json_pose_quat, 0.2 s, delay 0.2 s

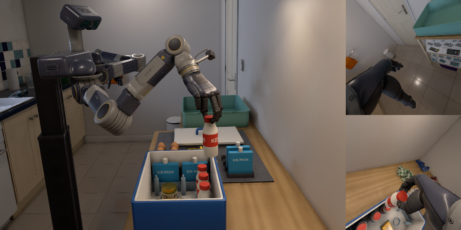R 478 -585 356, 10 3 -99, 35 -93 0, 25, tips 15 26 124, 24 65 125, 6 68 125, -10 43 56, -22 42 51. L 162 627 273, 0 0 -100, -71 -71 0, 96, tips 15 12 123, 21 -106 124, 4 -106 125, -13 -107 122, -28 -104 102. Base. Camera 236 -1447 612, 14 95 -27, 99 -16 -4
{"right": {"position": [0.478, -0.585, 0.356], "rotation": [0.008, -0.982, -0.180, -0.050], "gripper": 0.025, "thumb": [0.015, 0.026, 0.124], "index": [0.024, 0.065, 0.125], "middle": [0.006, 0.068, 0.125], "ring": [-0.010, 0.043, 0.056], "little": [-0.022, 0.042, 0.051]}, "left": {"position": [0.162, 0.627, 0.273], "rotation": [0.001, 0.924, -0.382, 0.001], "gripper": 0.096, "thumb": [0.015, 0.012, 0.123], "index": [0.021, -0.106, 0.124], "middle": [0.004, -0.106, 0.125], "ring": [-0.013, -0.107, 0.122], "little": [-0.028, -0.104, 0.102]}, "base": [0.000, 0.000, 0.000]}

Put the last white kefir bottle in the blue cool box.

{"right": {"position": [0.450, -0.646, 0.310], "rotation": [0.002, -0.994, -0.096, -0.049], "gripper": 0.011, "thumb": [0.017, 0.053, 0.115], "index": [0.022, 0.053, 0.121], "middle": [0.006, 0.054, 0.120], "little": [-0.021, 0.042, 0.051]}, "left": {"position": [0.162, 0.628, 0.273]}}
